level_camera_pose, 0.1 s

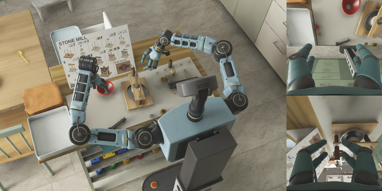R 28 1487 1194, -44 89 -10, 24 0 -97, 35, tips 19 -26 131, 19 26 131, -19 26 131, -19 -26 131. L -233 1350 912, 1 100 1, 93 -1 38, 108, tips 19 62 131, 19 -62 131, -19 -62 131, -19 62 131. Base. Camera 1649, 0 83 55, 100 -1 0
R507872548456589490524500403035t500500500i500500500m500500500r500500500 L442837478501600501593499538108t500500500i500500500m500500500r500500500 B500500500

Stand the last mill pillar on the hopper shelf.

R520876557455589491520500402036t500501500 L442837478501600501593499538107
